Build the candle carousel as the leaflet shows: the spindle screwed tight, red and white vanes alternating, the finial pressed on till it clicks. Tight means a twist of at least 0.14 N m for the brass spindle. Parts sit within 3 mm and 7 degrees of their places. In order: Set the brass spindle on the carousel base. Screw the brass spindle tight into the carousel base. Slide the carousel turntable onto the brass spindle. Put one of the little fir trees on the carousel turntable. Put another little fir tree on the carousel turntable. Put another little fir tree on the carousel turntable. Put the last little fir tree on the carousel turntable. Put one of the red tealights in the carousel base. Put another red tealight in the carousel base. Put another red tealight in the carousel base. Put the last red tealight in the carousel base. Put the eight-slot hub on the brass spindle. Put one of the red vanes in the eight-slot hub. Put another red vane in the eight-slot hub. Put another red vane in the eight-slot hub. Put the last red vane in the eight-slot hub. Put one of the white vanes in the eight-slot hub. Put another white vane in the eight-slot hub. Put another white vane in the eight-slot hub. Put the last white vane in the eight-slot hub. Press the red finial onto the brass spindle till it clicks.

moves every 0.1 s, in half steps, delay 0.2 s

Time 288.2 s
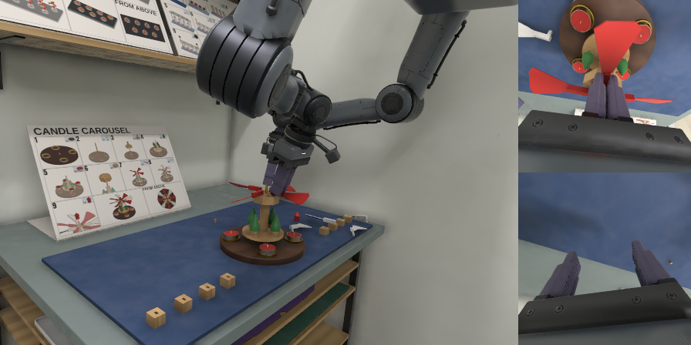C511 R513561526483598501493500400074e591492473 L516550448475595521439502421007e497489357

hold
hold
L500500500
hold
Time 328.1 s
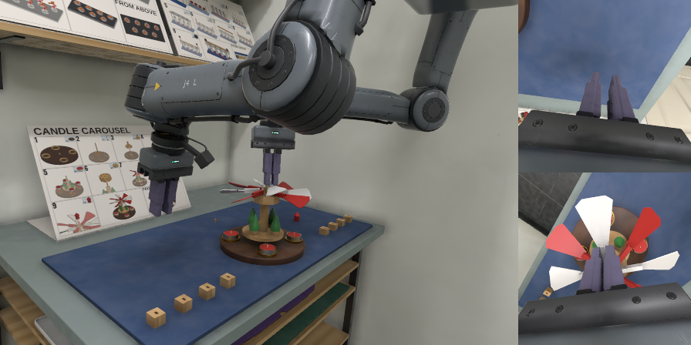C511 R512544443503599484401500483007e595495452 L455556416486598511437500422015e512493344

R504502501502486499500
R504502501502492499500
hold
R500500500
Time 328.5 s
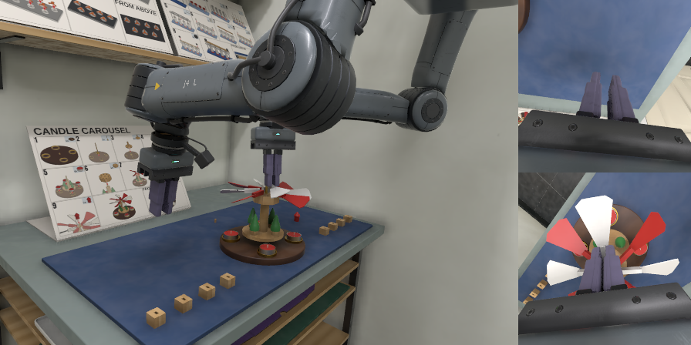C511 R512545443505599488404502473007e595495454 L455556416486598511437500422015e512493344

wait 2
R498502500501506502500
R496506499503512503500
R499510498
R498510500500504500500
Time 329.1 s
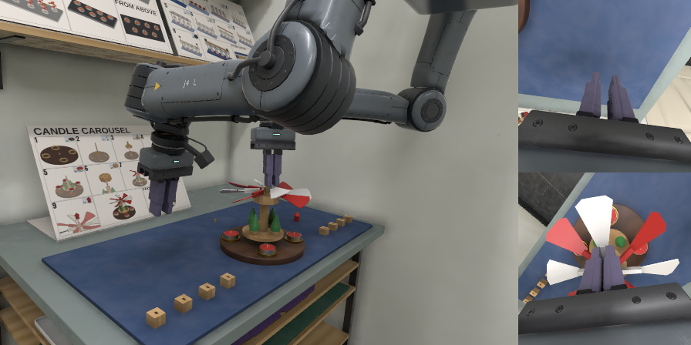C511 R512545443505599489403501474007e595495454 L455556416486598511437500422015e512493344

R500510500
R500510500
R498510500502504500500
R496510499502506500500
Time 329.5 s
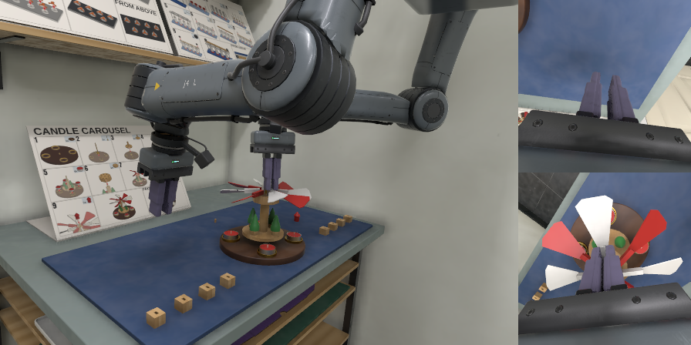C511 R512547443504599489402501479007e595495453 L455556416486598511437500422015e512493344

R498510500500506500500
R498510500500506502500
hold
R500504500500500500500
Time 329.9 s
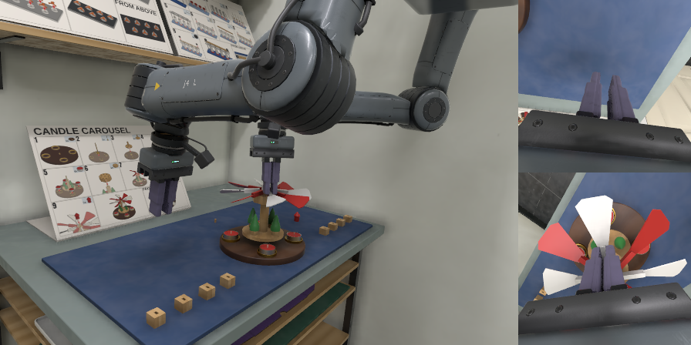C511 R511549443503599490402501482007e595495451 L455556416486598511437500422015e512493344

hold
hold
R500502500500504500500
R498500500500506500500
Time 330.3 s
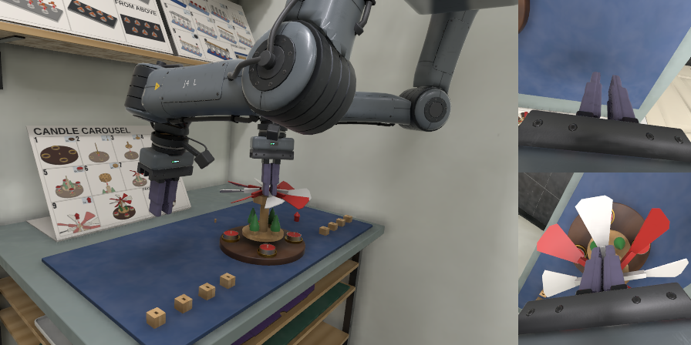C511 R511550442503599490401501483007e595495450 L455556416486598511437500422015e512493344

hold
R500500500498502500510
R500500500498500500506
R500500500500500500500
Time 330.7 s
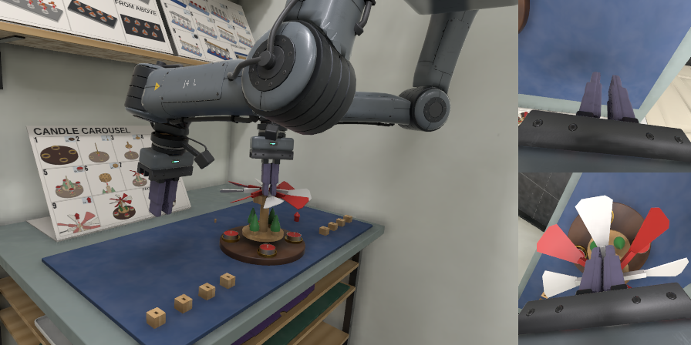C511 R511550442502599490401501486007e595495450 L455556416486598511437500422015e512493344

hold
hold
hold
hold
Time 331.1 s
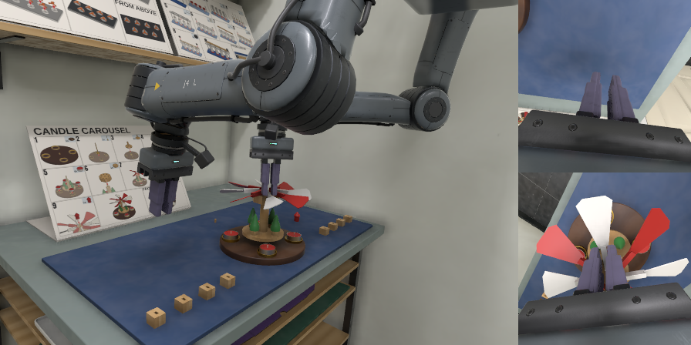C511 R511550443503599489401501486013e595495450 L455556416486598511437500422015e512493344

hold
R500476500
R502452507502500500523
R514452543508496502500
R532466580512492503500
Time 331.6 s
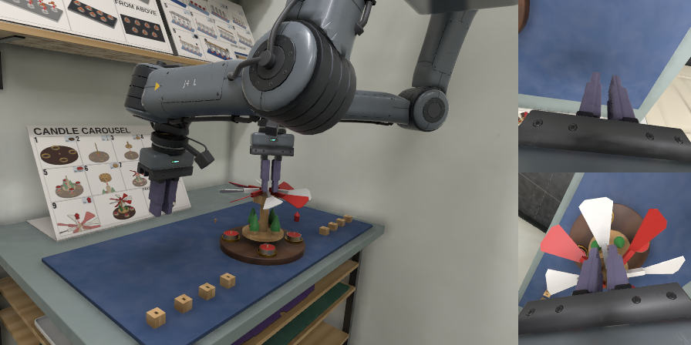C511 R511546442502599489401501486013e595495452 L455556416486598511437500422015e512493344

R543486603516492504500
R545502612517492504500
R545508614517490504500
R545510614519490505500
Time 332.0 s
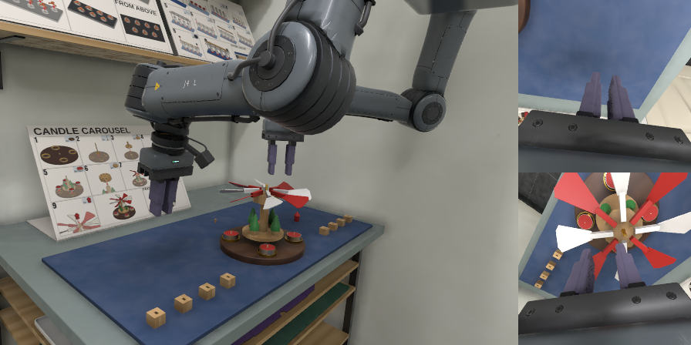C511 R519540461500600500402500482036e601495466 L456556416486598511437500422015e512493344

R543516613519492505500
R543524611517492504500
R538540598516492504500
R532556582516492504500
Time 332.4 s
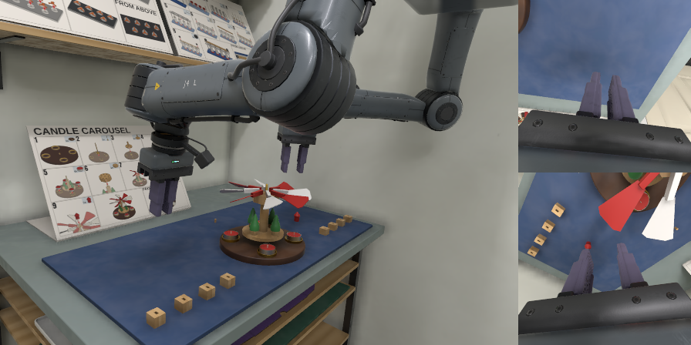C511 R529543486496599513403500475036e615493473 L456556416486598511437500422015e512493344

R524566561512494503500
R518572545510498502500
R510578527
R505580514504498501500
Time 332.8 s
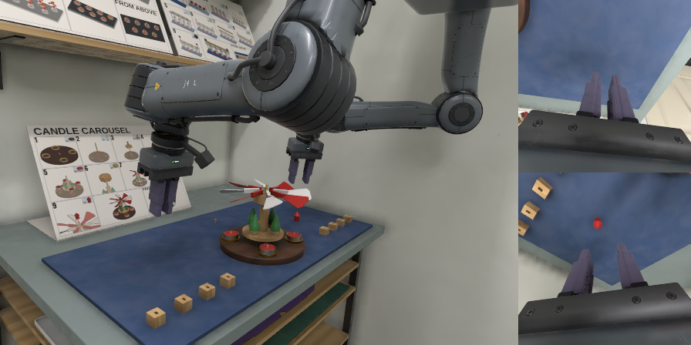C511 R536556503493597522405500470036e620495461 L455556416486598511437500422015e512493344

R501570504
R500556500
R499532498
hold
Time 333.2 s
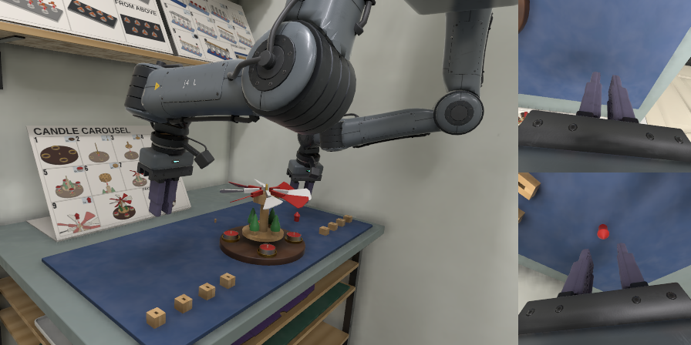C511 R537572506493597525405501469036e616495451 L455556416486598511437500422015e512493344

R498500500500500502500
R498500500
hold
R500504500
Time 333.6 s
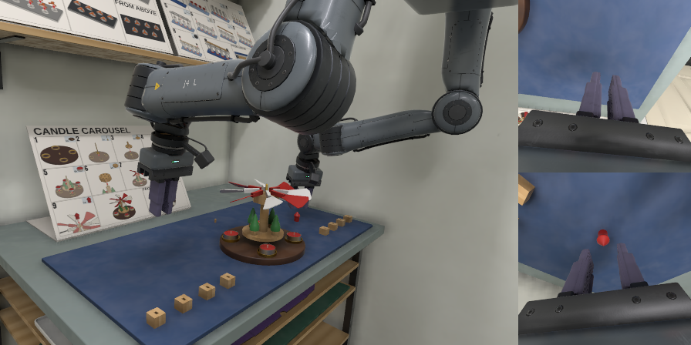C511 R537574506492597524405500469036e614496449 L455556416486598511437500422015e512493344

R500524500
R502542500
R500542498
R500532500
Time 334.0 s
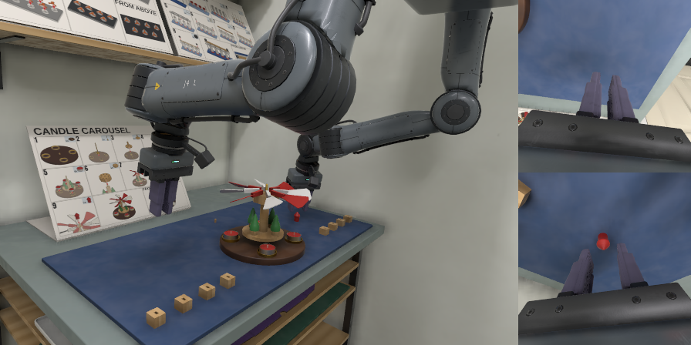C511 R537578506492597524405500469036e613496448 L455556416486598511437500422015e512493344

R500518500
hold
hold
R500500500500500500464
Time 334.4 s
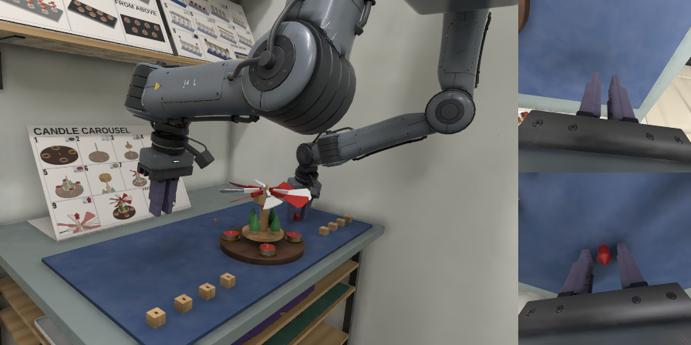C511 R537584506492597524405500469036e610496448 L455556416486598511437500422015e512493344

hold
hold
hold
hold
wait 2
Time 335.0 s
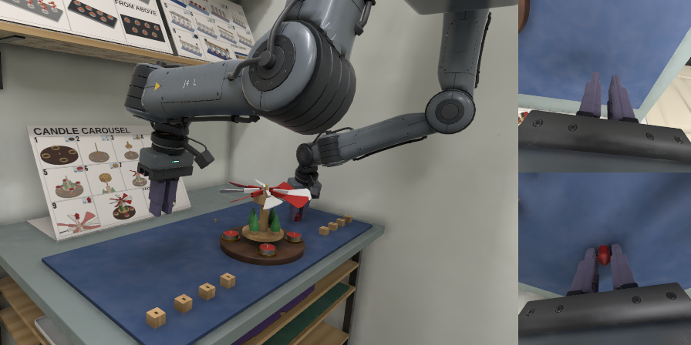C511 R537584506492597524405500469019e610496448 L455556416486598511437500422015e512493344

hold
R500480500
R500456500
R502428500
R499406498
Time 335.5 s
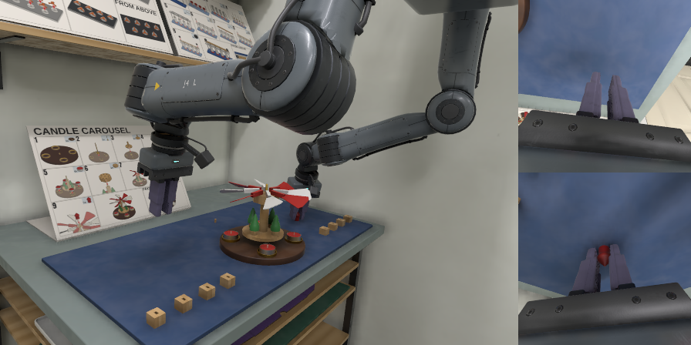C511 R537582506492597524405500469018e611496448 L455556416486598511437500422015e512493344

R488392481500496498500
R475392459500492498500
R463406433500488500500
R455424413498486500500
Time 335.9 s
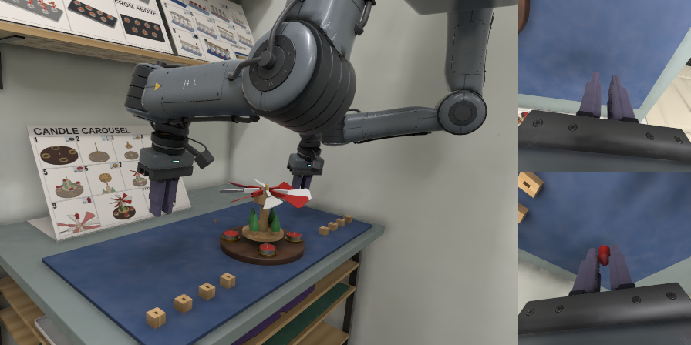C511 R536562504491596525405500467018e618495453 L456556416486598511437500422015e512493344

R450442400498484500500
R447454395498482500500
R446460390499480498500
R444462390498480500500
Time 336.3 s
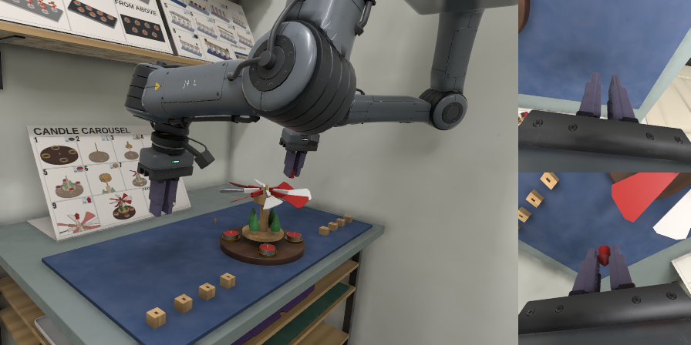C511 R526545486488596524409500458018e617492477 L455556416486598511437500422015e512493344

R443472394498482500500
R450486400500482500500
R465512432500488500500
R483534467498494500500
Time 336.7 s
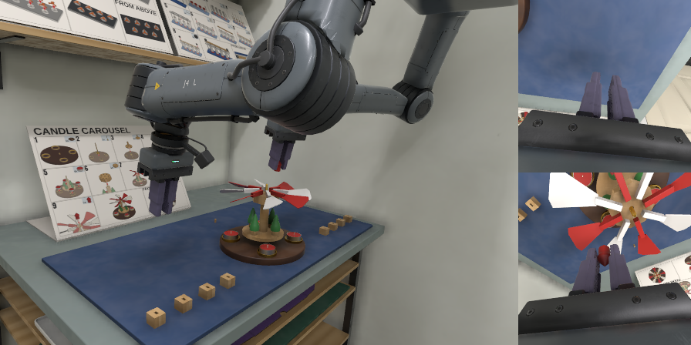C511 R514537463486597522416500445018e600490484 L455556416486598511437500422015e512493344

R497530489
hold
R498500501
hold
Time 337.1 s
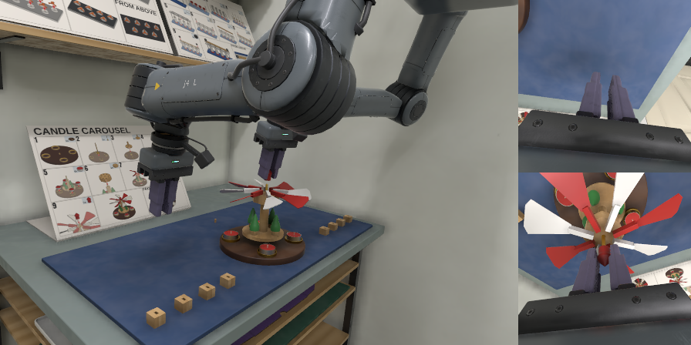C511 R509541453485597520420500440018e595491477 L455556416486598511437500422015e512493344

hold
hold
hold
R500504502
R500508502
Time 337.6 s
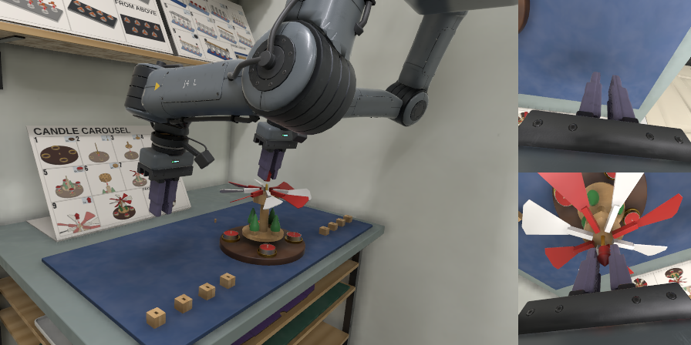C511 R509542453485597520420500440018e595491477 L455556416486598511437500422015e512493344

R500510500
R500510500
R502512500
R502512500
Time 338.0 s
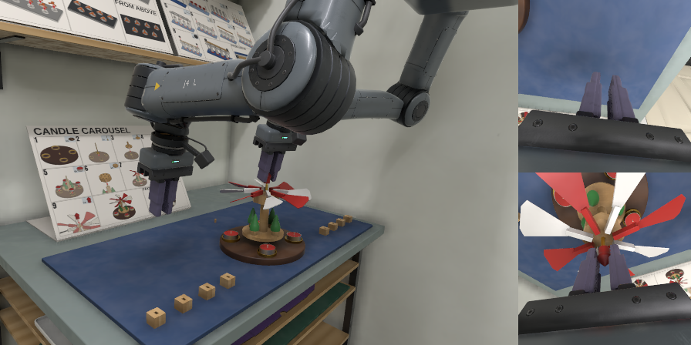C511 R509544453485597520420500440018e596492476 L455556416486598511437500422015e512493344

R500510500
R498508500
hold
R500500500
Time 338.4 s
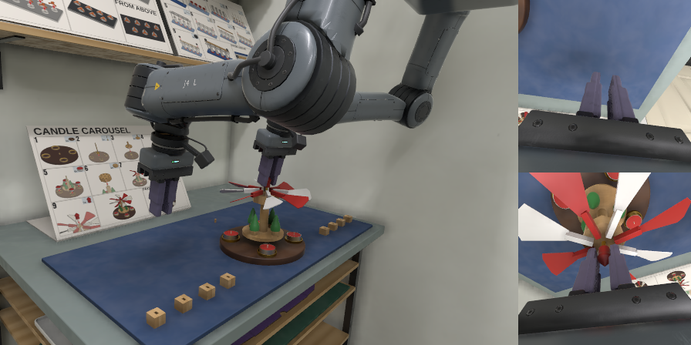C511 R509546453485597520420500440018e597493474 L455556416486598511437500422015e512493344

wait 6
R500504500
R500506500
R500508500
R500510500
hold
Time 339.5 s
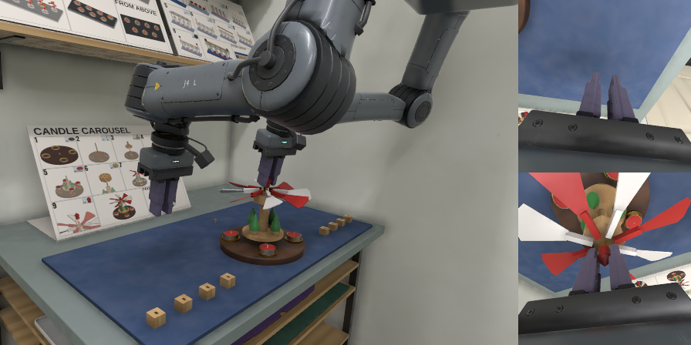C511 R509546453485597520420500440018e597492474 L455556416486598511437500422015e512493344

R500510500
hold
hold
R500506500
R500504500
R500500500
R500498500
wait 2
R499498498500500500512
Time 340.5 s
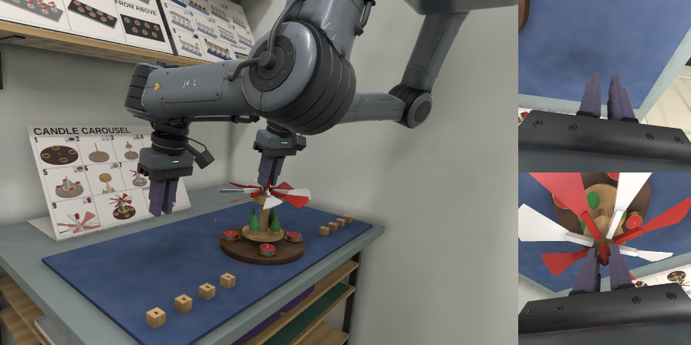C511 R509546453485597521420500440018e597493474 L455556416486598511437500422015e512493344

hold
R500498500
hold
hold
R500500500
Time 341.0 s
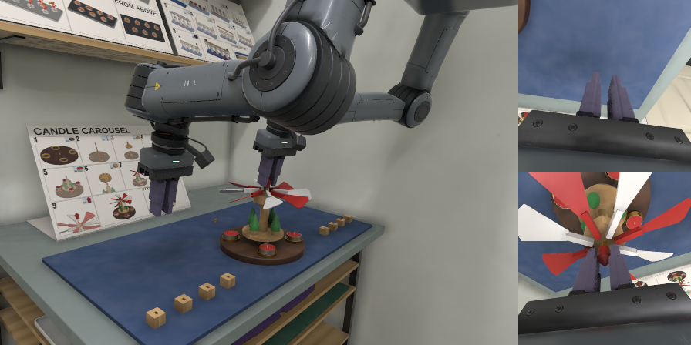C511 R509546453485597521420501440018e597492474 L455556416486598511437500422015e512493344

hold
hold
R500478500
R501456502
R507442512
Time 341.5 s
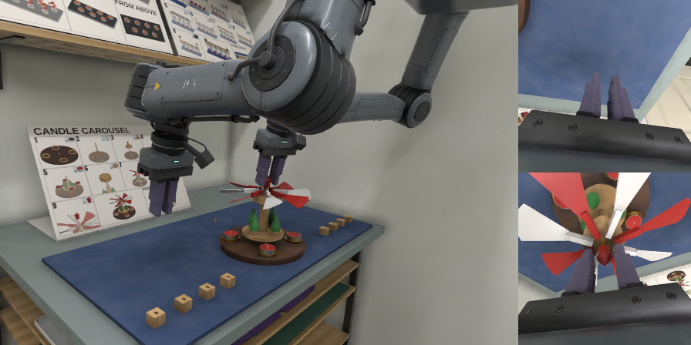C511 R509545453485597521420500440030e597492474 L455556416486598511437500422015e512493344

R518438521
R533448541
R544464556
R541478551
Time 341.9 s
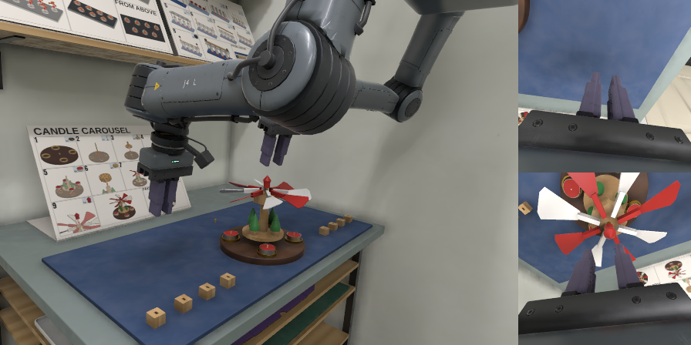C511 R512532457484597521420500440030e595489484 L455556416486598511437500422015e512493344

R530484538
R516490520
hold
hold
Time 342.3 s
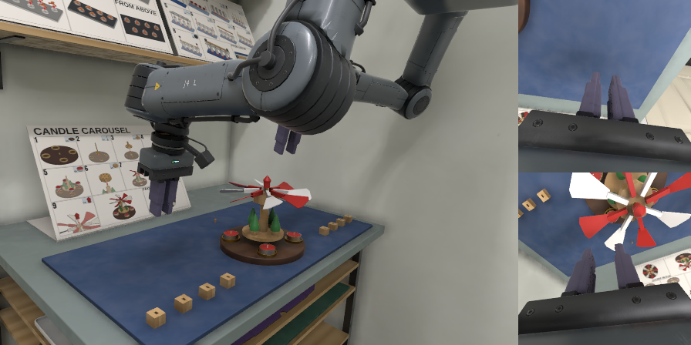C511 R520527467485597520420500440030e604486492 L455556416486598511437500422015e512493344

hold
hold
hold
hold
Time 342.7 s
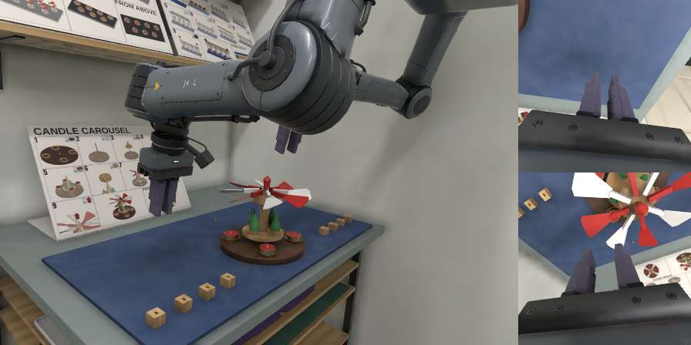C511 R520527467485597521420500440030e605486492 L455556416486598511437500422015e512493344

hold
hold
hold
hold
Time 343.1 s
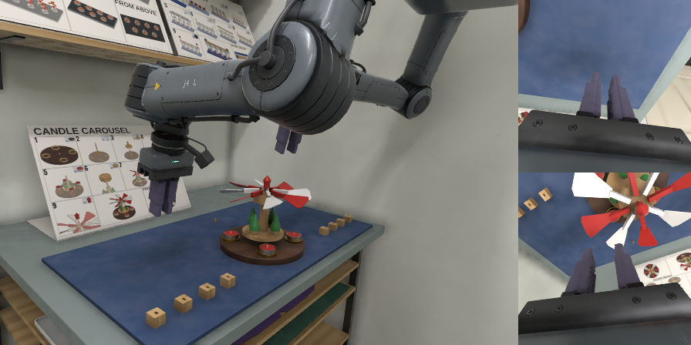C511 R520527467485597521420500440030e605486492 L455556416486598511437500422015e512493344

hold
hold
hold
hold
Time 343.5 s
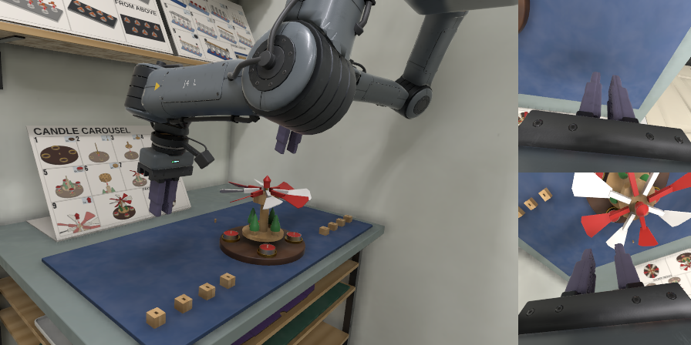C511 R520527467485597521420500440030e605486492 L455556416486598511437500422015e512493344

done
